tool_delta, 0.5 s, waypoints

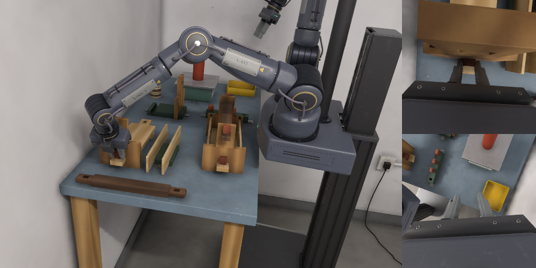R 291 313 1664, -42 90 -12, -27 0 96, 36. L -231 591 972, 7 89 45, 99 0 -16, 23. Base. Camera 647, 3 46 89, 100 -7 0

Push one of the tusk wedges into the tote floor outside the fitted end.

R501500500 L498500501500500500531
